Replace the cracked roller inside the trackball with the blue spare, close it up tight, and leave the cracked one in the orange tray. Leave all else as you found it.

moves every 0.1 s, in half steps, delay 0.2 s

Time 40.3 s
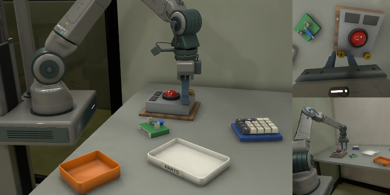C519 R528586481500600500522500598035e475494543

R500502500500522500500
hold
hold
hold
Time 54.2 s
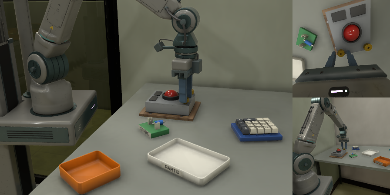C519 R529584482501600500543500590035e454483504

R498500500500538500500
R500502500500564500500
R500502500502588500500
R500500500502600500500
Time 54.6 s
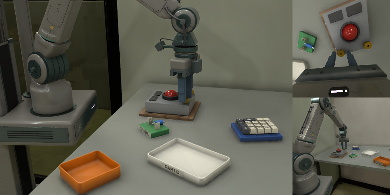C519 R529584482500600500550500586035e455483505

R500500500500604500500
R500500502500604500500e511498525
R500500502502604500500
R500500500502604500500
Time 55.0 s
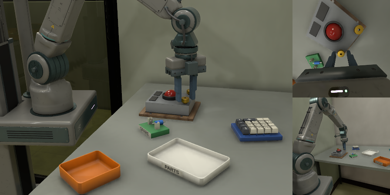C519 R529585482500600500596500527035e456483509

R500502498500604500500
R500502500500604500500
R500502502500604500500
R500500500500604500500
